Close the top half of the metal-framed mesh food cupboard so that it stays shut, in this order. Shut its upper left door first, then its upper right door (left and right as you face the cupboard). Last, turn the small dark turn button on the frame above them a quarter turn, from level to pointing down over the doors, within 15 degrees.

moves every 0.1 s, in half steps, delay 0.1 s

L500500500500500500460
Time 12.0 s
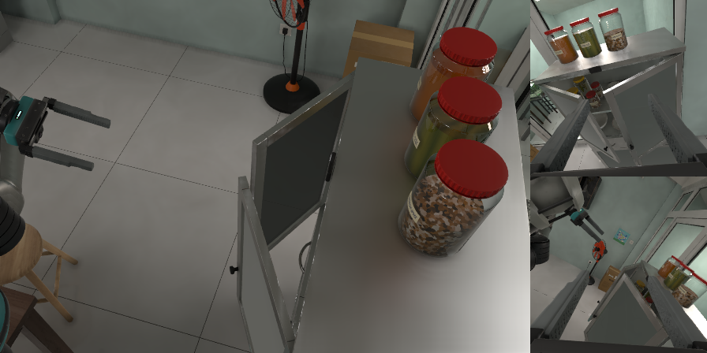C552 R424639277527508596587456479080e398701214 L436655382595530489483519403080e368689431

L512508508500500504460
L529522523499500509460
L549536541497500514460
L563548554497498520460
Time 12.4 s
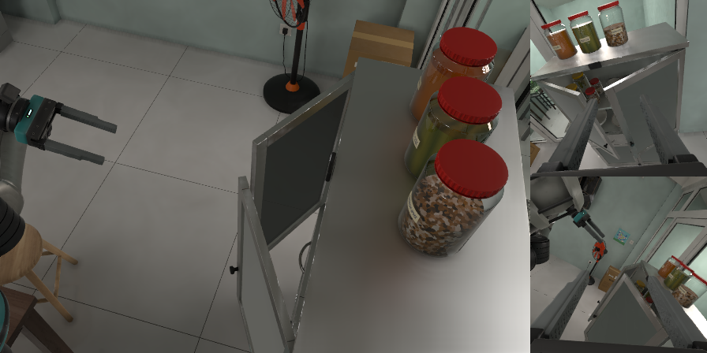C552 R424639277527508596587456479080e398701214 L442659387593535489482517403049e367691430

L572554560498498522460
L574556561498498522460
L574556561498498522500
L574556561499496524500
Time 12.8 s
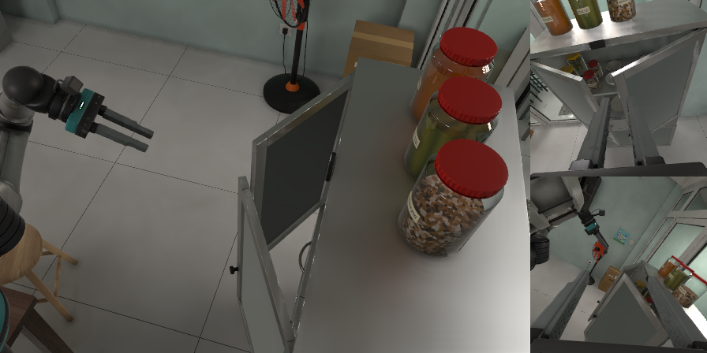C552 R424639277527508596587456478080e398701214 L457671399586550488480512403013e367691430

L573556559499496524500
L573556559498498522500
L573554559498498522500
L573554559498496522500
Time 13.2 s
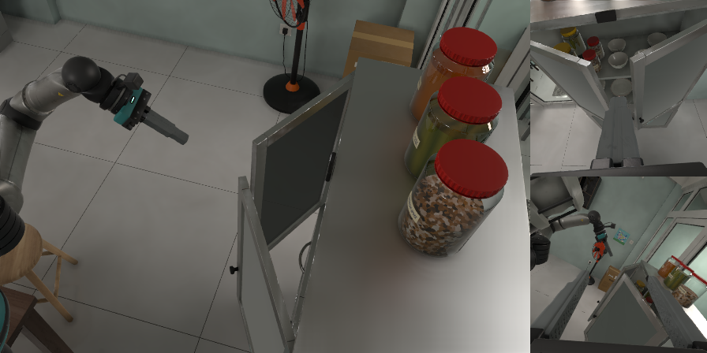C552 R424639277527508596587456478080e398701214 L473683412575565488479507402000e376686432

L573556559499496524500
L573556559501496523500
L575554558500496522500
L573554559500496522500
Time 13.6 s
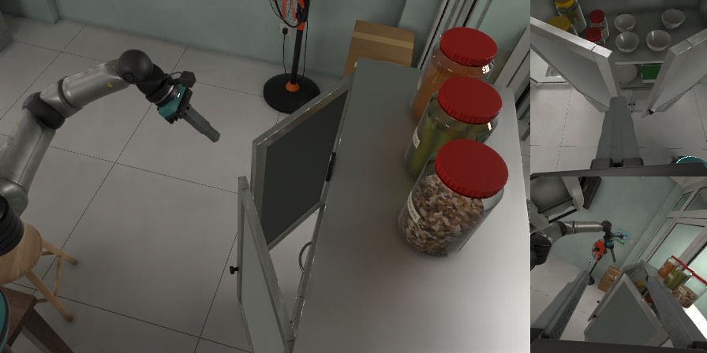C552 R424639277527508596587456478080e398701214 L489695425563577490481503402000e392683431

L563550550499498520500
L552540537500498515500
L532524521500498511500
L512508508
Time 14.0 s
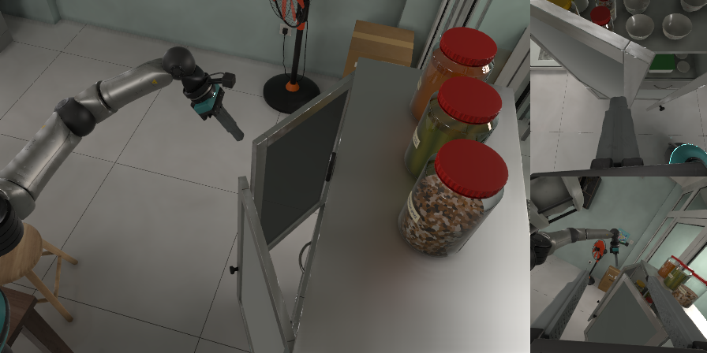C552 R424639277527508596587456478080e398701214 L499703433553584490482500402000e407683427

hold
hold
hold
hold
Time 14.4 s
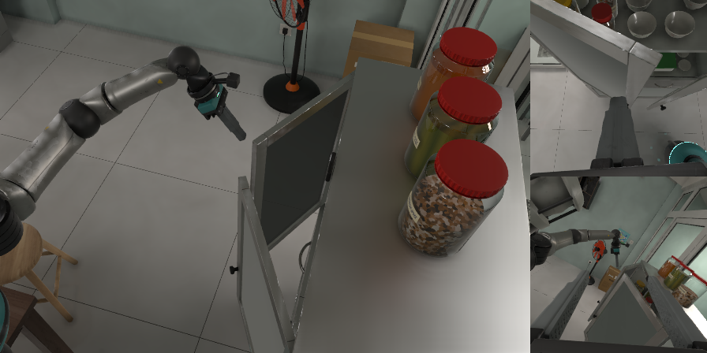C552 R424639277527508596587456478080e398701214 L499703433553584490482500402000e408683427

L517500482500500494500
L534498462498500490500
L548498448497500486500
L558500442498500484500
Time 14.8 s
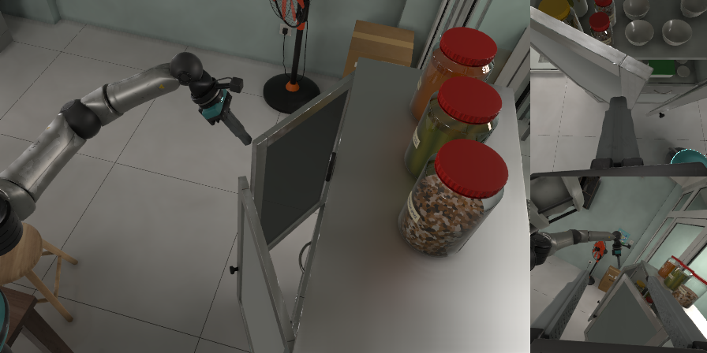C552 R424639277527508596587456479080e398701214 L506703427559580489482500402000e409683426

L571500437497500482500
L584500431496500480500
L595500431495500478500
Re500502500 L597500437495500478500e554504467
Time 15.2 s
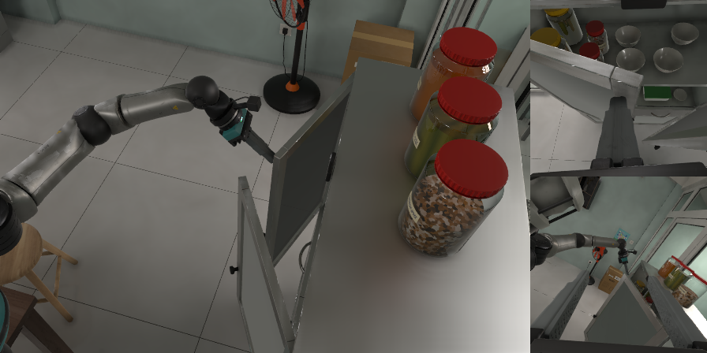C552 R424639277527508596587456479080e398701214 L523703412570571487482500402000e418685422

L592500450496500480500
L584498462497500482500
L569500472498500486500
L555500480500500489500
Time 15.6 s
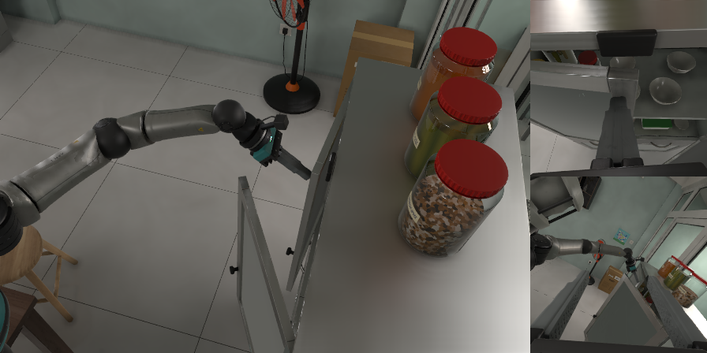C552 R424639277527508596587456478080e398701214 L541703403578561485481500402000e429686414

L539500489500500494500
L525500492
L514500497
hold
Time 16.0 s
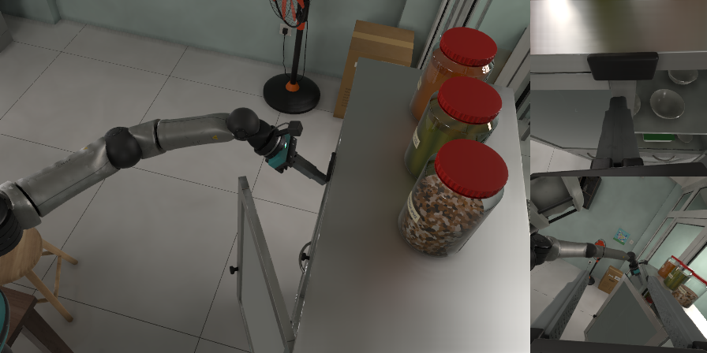C552 R424639277527508596587456478080e398701214 L547703401579559485481500402000e434686409

hold
hold
L471494508500498504500
L441488515499496509500
L413482524501494513500
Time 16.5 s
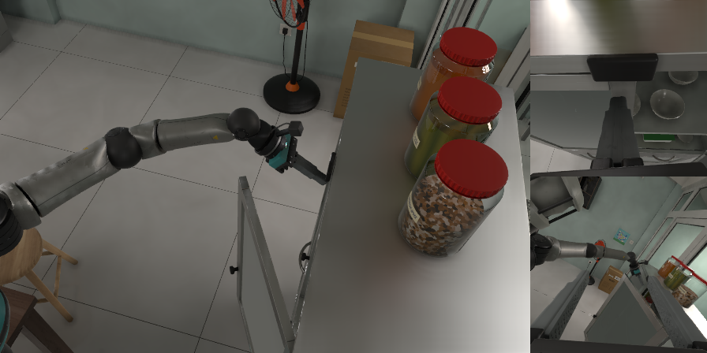C552 R424639277527508596587456479080e398701214 L544702402578560486482500402000e430686413

L396480527502494514500
L387482524502494516500
L385484519500494517500
L384486512500494517500
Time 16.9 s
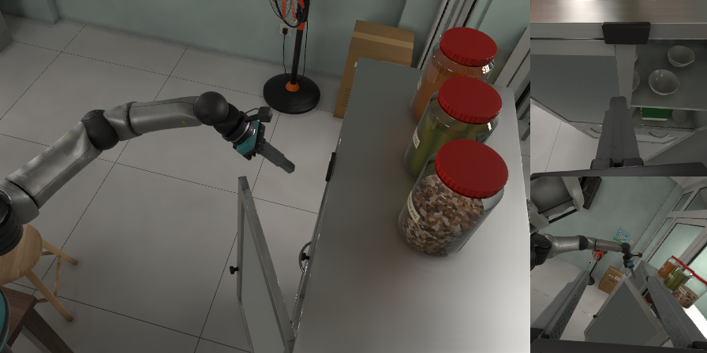C552 R424639277527508596587456479080e398701214 L521699407572568491487500401000e414684424

L385488503500494517500
L386496486501494519500
L393502466501492519500
L420516435501492519500
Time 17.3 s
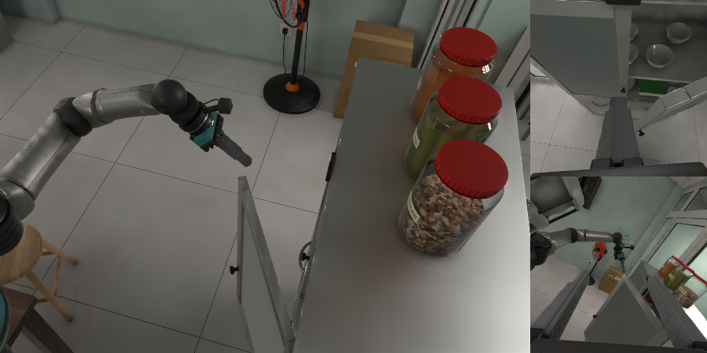C552 R424639277527508596587456479080e398701214 L497697406564576495493499400000e400683429

L448526415500494517500
L479530416500496515500
L499524434500496511500
L504514462500498506500
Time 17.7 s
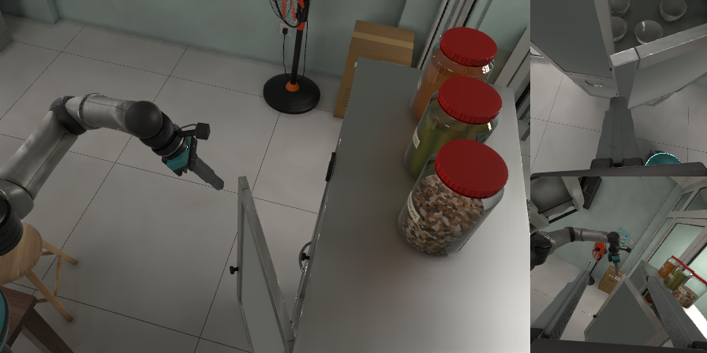C552 R424639277527508596587456479080e398701214 L488702390556583499498500400000e407683427

hold
hold
hold
L523490504498502496500
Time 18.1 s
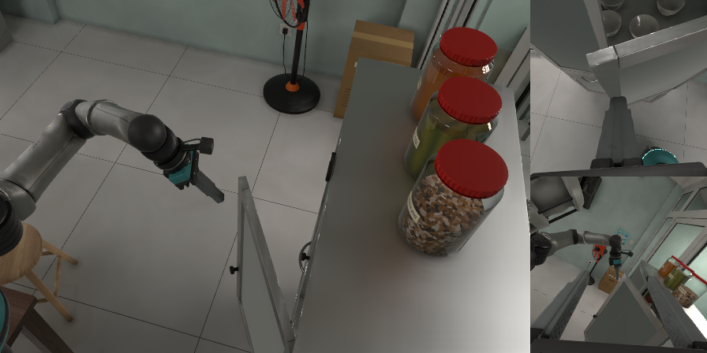C552 R424639277527508596587456479080e398701214 L488703388555584499499500400000e408683427

L547480509499504492500
L564482515499506487500
L577492519498508484500
L594500518499510481500
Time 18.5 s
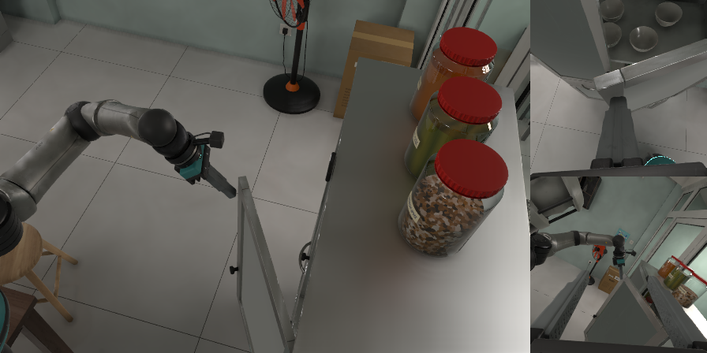C552 R424639277527508596587456478080e398701214 L498700390560580496495499400000e413684425

L608506517498510479500e532502483
L616508509497510477500e540504475
Re499500498 L616508503499510477500e544506471
L606508496499510477500
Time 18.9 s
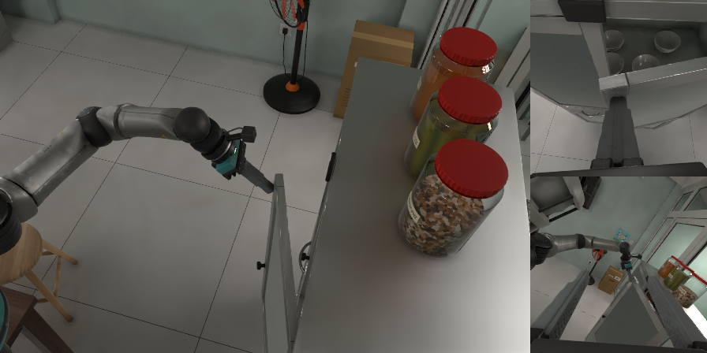C552 R424639277527508596587456478080e398702214 L521701392570570490487498401000e422685420

L594504492498508479500
L575506489498506486500
L558504489499504487500
L539504491
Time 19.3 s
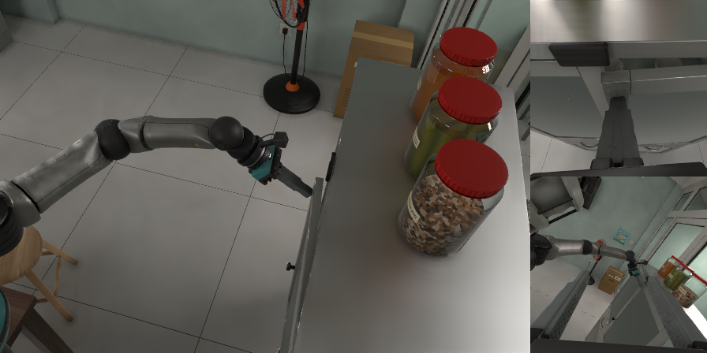C552 R424639277527508596587456478080e398701213 L540702391578561485481500402000e431687412

L525504492
L515500494
hold
L500500500
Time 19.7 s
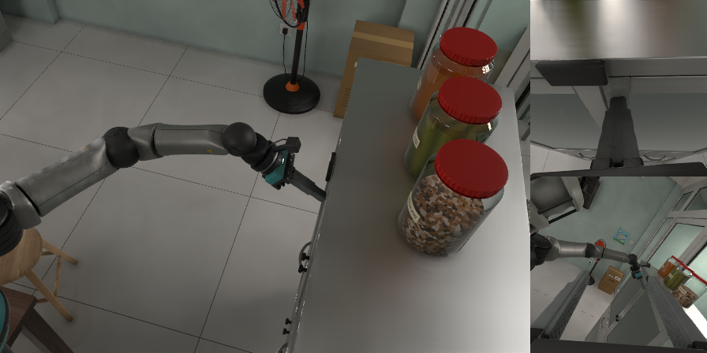C552 R424639277527508596587456478080e398701213 L545702389579559484480500402000e434687410

hold
hold
hold
L490496506519508488540
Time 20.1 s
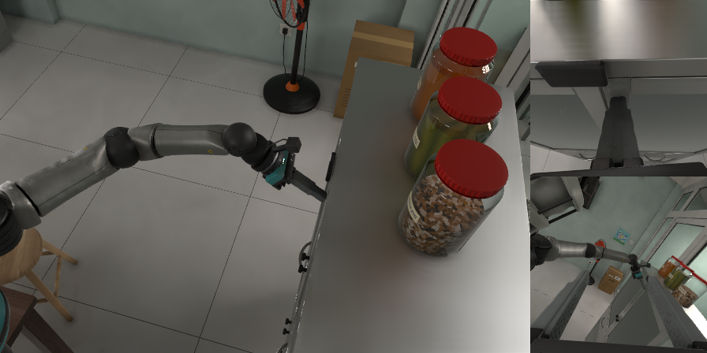C552 R424639277527508596587456479080e398701213 L545702389579559484481500402000e433687410

L477490512538516476540
L470482516556522467540
L473474518566526460540
L479468517569528457540
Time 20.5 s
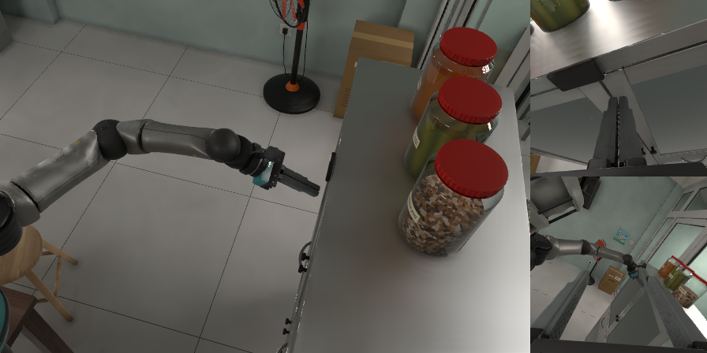C552 R424639277527508596587456479080e398701214 L540699392589544491471541414011e423688419

L485464517569528457536
L494462517570526459500
L502462514570526459500
L510468509569528457500
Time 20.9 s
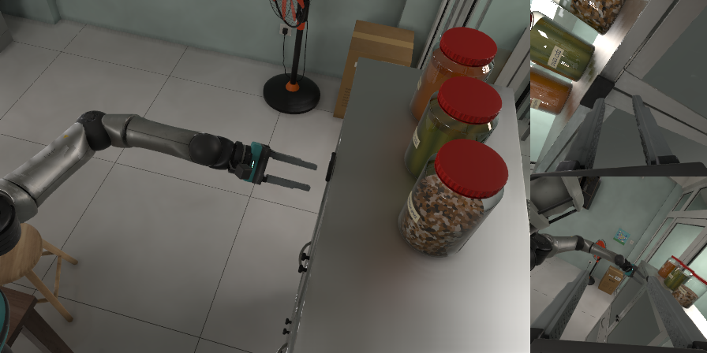C552 R424639277527508596587456479080e398701214 L538691395597519488477585453046e415688423

L514474507567528458500
L515482505557522466500
L513486501543516474500
L510492498526510483500
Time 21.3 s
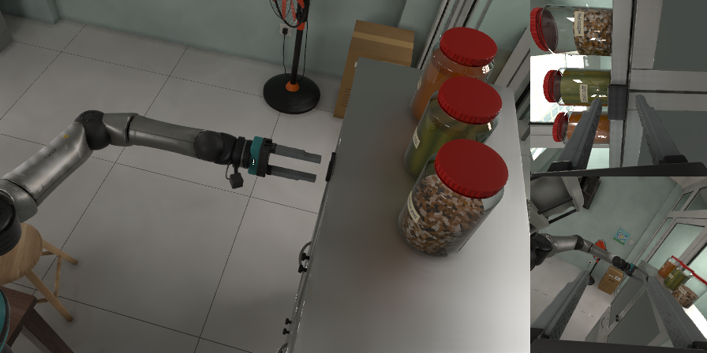C552 R424639277527508596587456479080e398701213 L541687396597502476497600496047e416688423

hold
hold
hold
hold
L510504492
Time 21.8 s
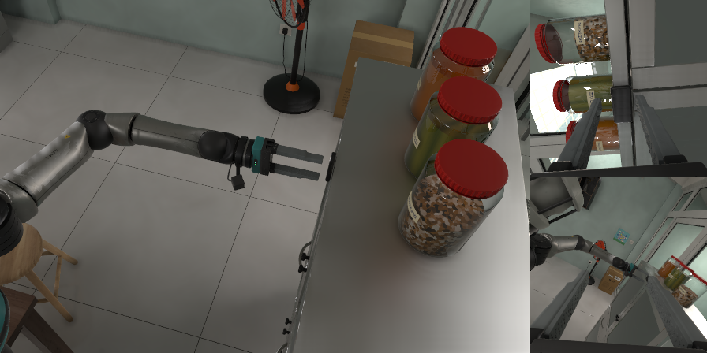C552 R424639277527508596587456479080e398701213 L541687396597500474500600500047e416687423

L518508486
L523508487
L522502491
L514498497
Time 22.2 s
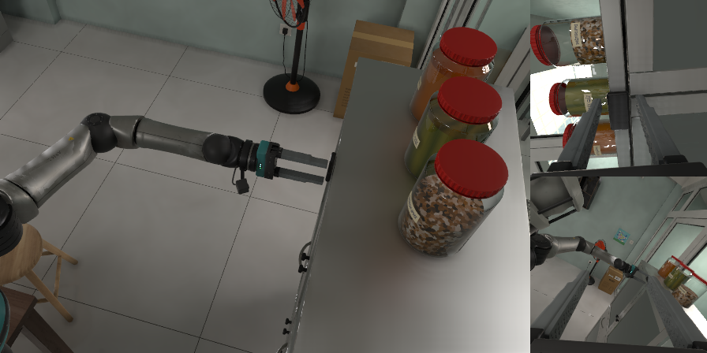C552 R424639277527508596587456478080e398701213 L545688394596500474500600500047e420688420

L504498500
hold
hold
L500500500500500500480
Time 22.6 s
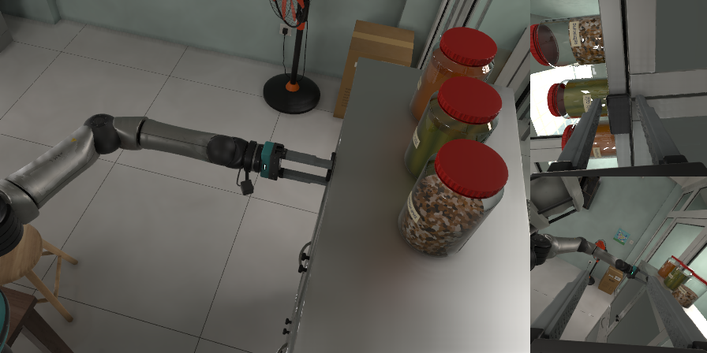C552 R424639277527508596587456479080e398701213 L546688394597500474500600500047e421687420

L500500500496502502500
L500500500479502506500
L500500500455500512500
L500500500430500520500
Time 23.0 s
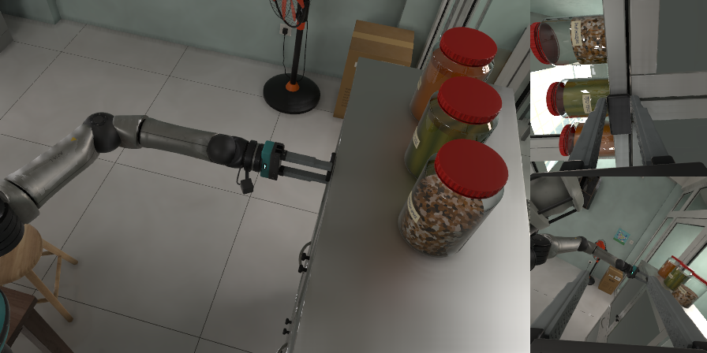C552 R424639277527508596587456478080e398701213 L546688394596500473497599489032e421686420

L500502500409500526500
L500502500397500529500
L500502500395500528490
L500504500396500527500
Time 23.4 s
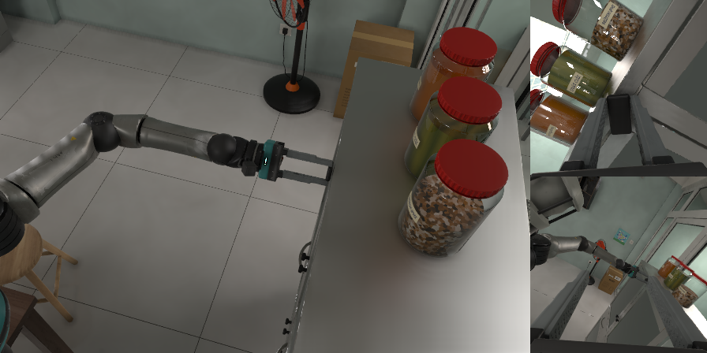C552 R424639277527508596587456479080e398701213 L546688394596500474480568430032e421686420

L499504498401502527500
L499504498420502521500
L499504498445502514500
L498504496473502507500
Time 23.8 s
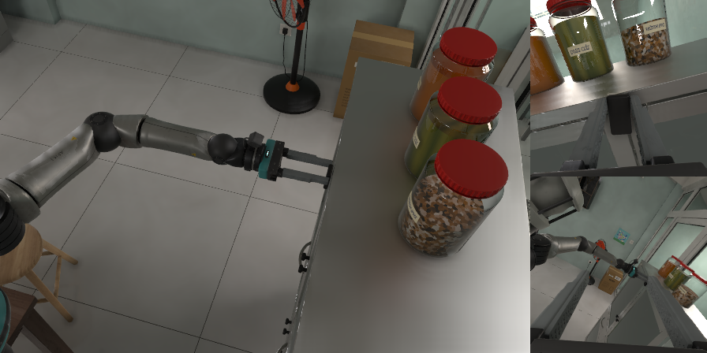C552 R424639278527508596587456479080e398701213 L546687394597500474474508404032e421686420

hold
L498504496498502501500
hold
hold
